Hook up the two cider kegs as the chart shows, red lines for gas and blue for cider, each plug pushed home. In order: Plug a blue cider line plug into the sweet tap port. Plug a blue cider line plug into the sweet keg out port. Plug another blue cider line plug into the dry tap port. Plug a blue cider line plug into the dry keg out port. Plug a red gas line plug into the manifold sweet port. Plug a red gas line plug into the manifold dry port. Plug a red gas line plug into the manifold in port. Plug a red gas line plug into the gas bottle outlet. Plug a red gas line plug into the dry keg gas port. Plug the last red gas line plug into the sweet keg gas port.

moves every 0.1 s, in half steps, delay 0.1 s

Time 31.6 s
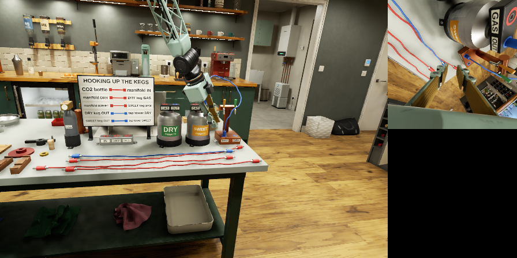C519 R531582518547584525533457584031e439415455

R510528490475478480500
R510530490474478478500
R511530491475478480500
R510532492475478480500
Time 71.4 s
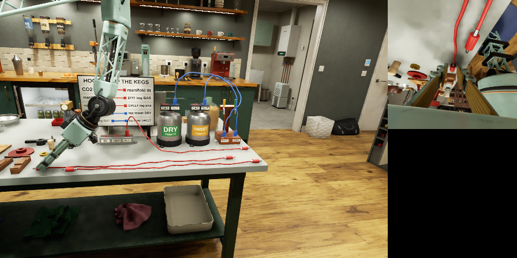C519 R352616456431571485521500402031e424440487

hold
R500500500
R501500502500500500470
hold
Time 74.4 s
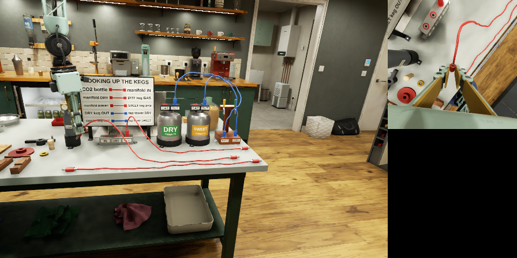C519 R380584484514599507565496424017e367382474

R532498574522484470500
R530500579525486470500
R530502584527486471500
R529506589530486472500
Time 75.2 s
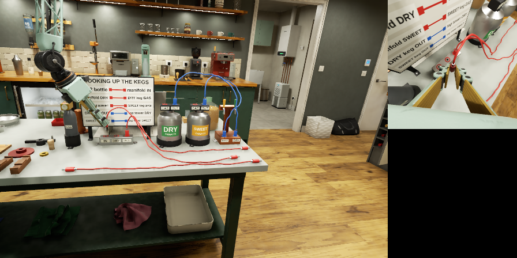C519 R394587518542580544575496435017e362402494

R529554566525494488500
R520554541518496492500
R511536519
hold
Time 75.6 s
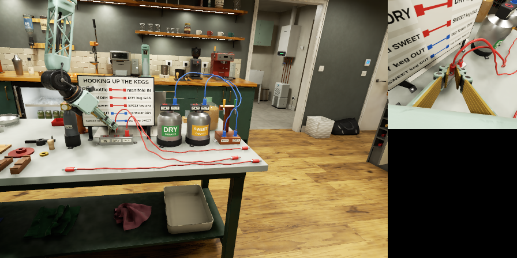C519 R399597528545571554577500436017e367421505

hold
hold
hold
hold
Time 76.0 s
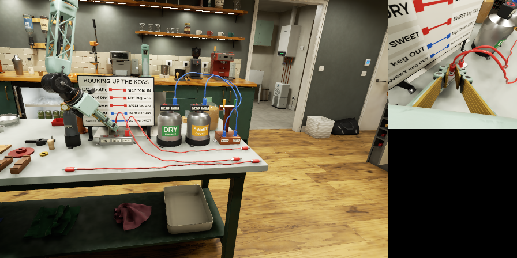C519 R399597528545571554577500436017e367421505

hold
hold
hold
R500508500504498498500
R500516500504498495500
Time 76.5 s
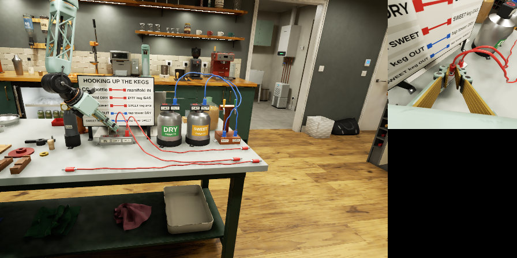C519 R399597528545571555577500437017e367422506

R500520500
R500518500
R500514500
R500512500
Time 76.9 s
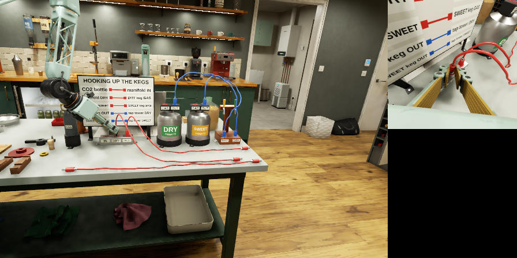C519 R399601528546569556578500437017e367428509

hold
hold
hold
R500510500
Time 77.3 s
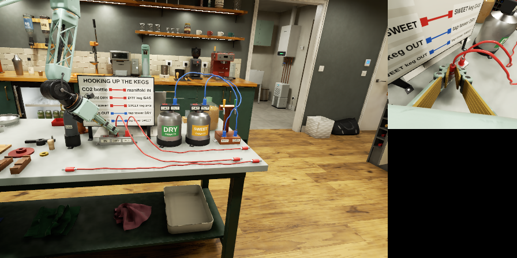C519 R399602528546569556578500437017e367429509

R500516500
R500522500
R500522500
R501524502
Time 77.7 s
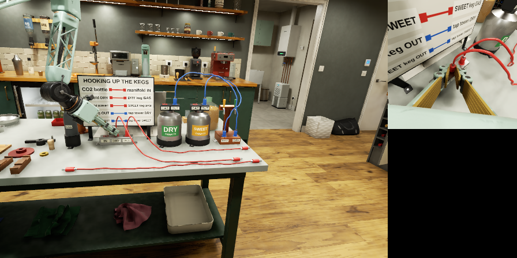C519 R399604528546568557578500437017e367433511

R501524502
hold
hold
R500510500
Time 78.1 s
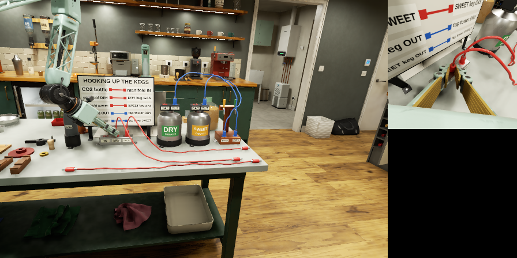C519 R399605528547567557578500437017e367435512

R500502500496500505514
R500500500
hold
hold
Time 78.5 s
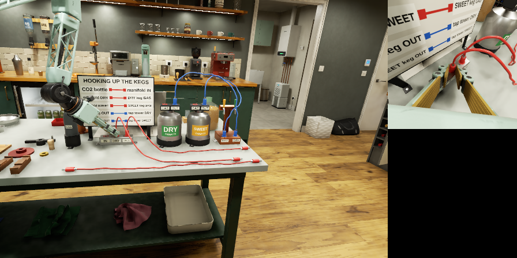C519 R399605528546569556578500437032e368433511

R499496498
R494482485
R493464470497498499500
R511446450491494496500
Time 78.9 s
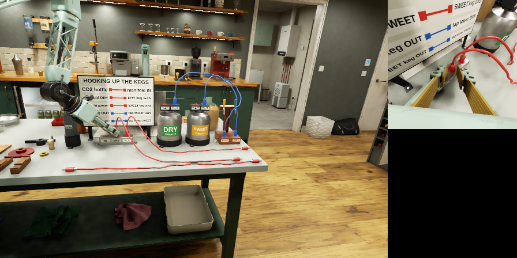C519 R398601525545569556578500437031e367429509

R539442438484490493500
R565446435479490491500
R580454438477490492497
R589462442477488492500
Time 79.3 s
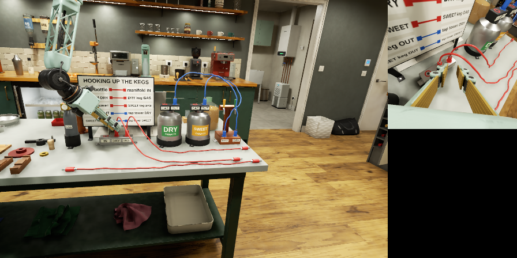C519 R409590513546573550582487444031e380414497

R593466442477486492500
R593468444476484490500
R594468446475484491500
R595468448475484491500
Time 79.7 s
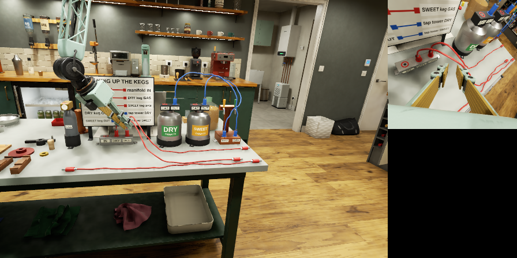C519 R428584501545578543586474457028e398401478

R596470450476482493500
R596474450476478493500
R599474452475476491500
R598474455476474490500
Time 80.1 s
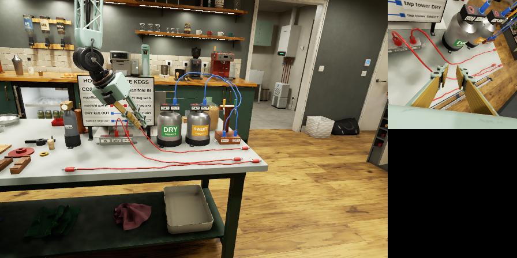C519 R448578491543582537590463477028e410390458

R597476460476474490500
R596480463476472490500
R595482468476472490500
R592484472477470492500
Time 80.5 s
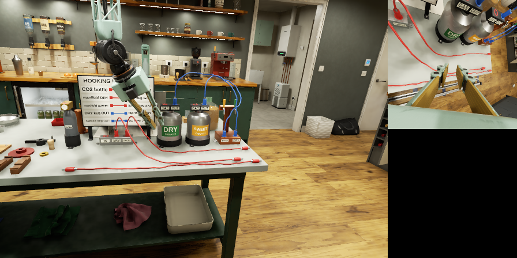C519 R468574483541585532590456503028e418385443

R589484476479470491500
R588488481479470491500
R585490485479470491500
R586492489481470490500
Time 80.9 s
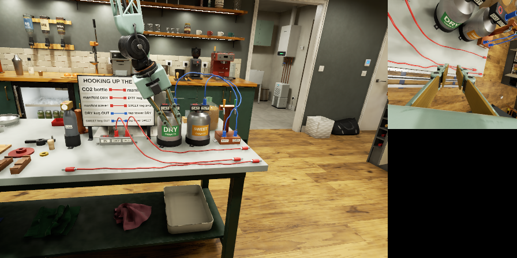C519 R486571479538588528584454530028e424384434

R584492490481470490500
R582494496482470492500
R582496500482468492500
R581498501482468492500
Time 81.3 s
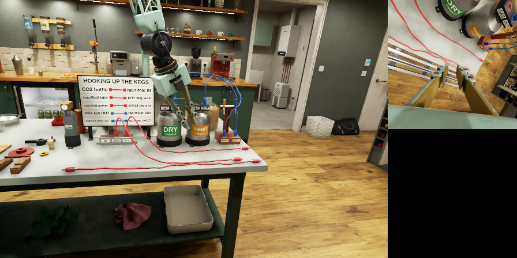C519 R503570478536590524571456555028e430387430

R580500504482468492500
R580500508484468491500
R581502510484468491500
R579504511484468493500
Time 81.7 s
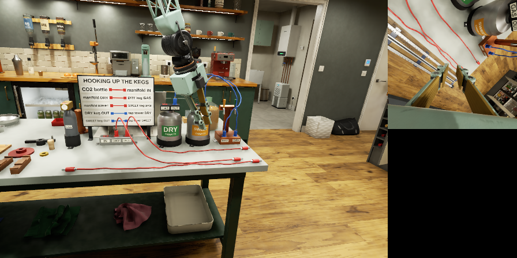C519 R519570480535591521554462575028e436393430

R582504512484468493500
R583504514484466491500
R581506515484466491500
R583508518484468491500
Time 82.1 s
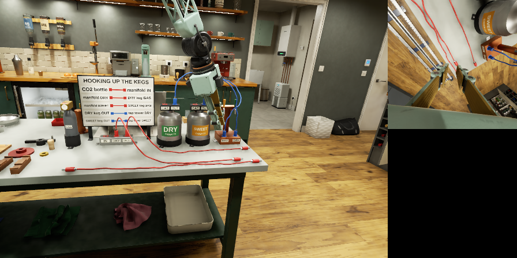C519 R535571483534592518532471590028e443401431

R583512518482468492500
R584514520482468492500
R587516521483468489500
R589520520483468489500
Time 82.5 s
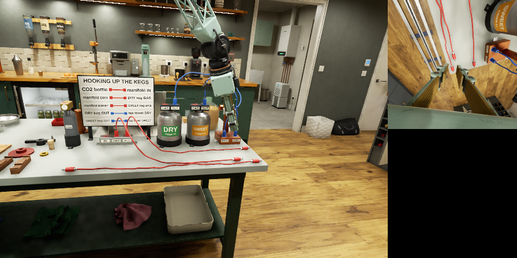C519 R553574487533594513509483598028e451412434

R586530519483468489500
R575548516482468492500
R560568513481470494500
R547588511486480496500
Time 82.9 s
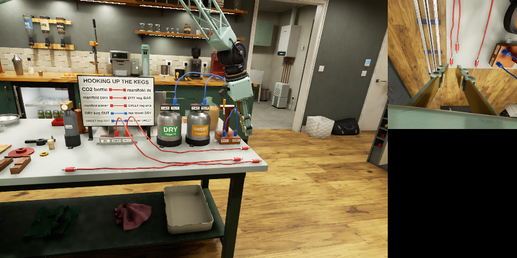C519 R568583490532594508486496599029e460430439

R536598508493490495500
R525580504
R515552503
R508522502
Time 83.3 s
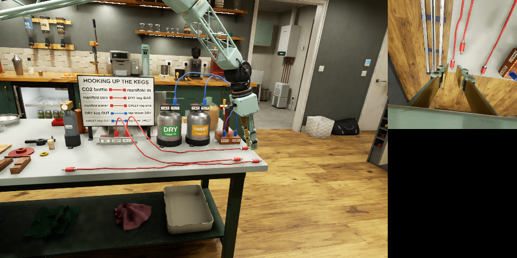C519 R574598492532595506481500598028e465445442

hold
hold
hold
hold
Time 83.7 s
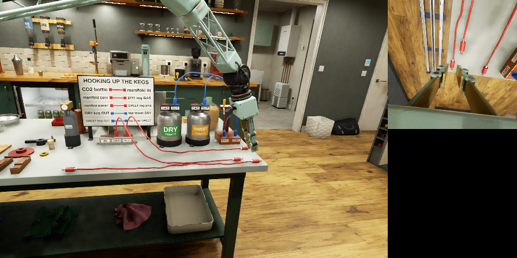C519 R574600492534594506481500598029e465446442

hold
hold
R513536502
R523570504
R525584504
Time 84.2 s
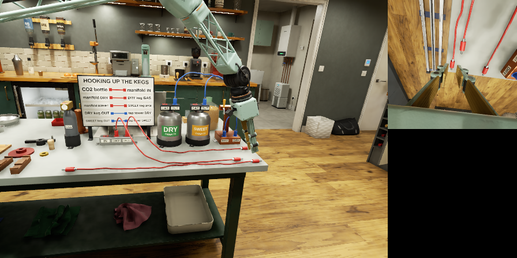C519 R576606492533594506481500598029e468452443

R521560505
R515534503
R510528501
hold
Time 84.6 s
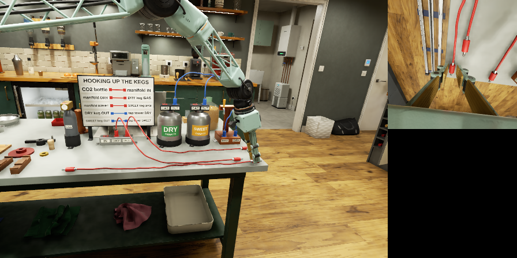C519 R580616493533594506481500598028e470463443

hold
hold
R500502500
hold
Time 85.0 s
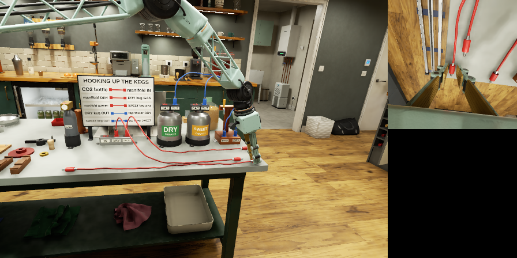C519 R580616493534594506481500598029e470463443

R500502500500500500472
R500500500
hold
hold
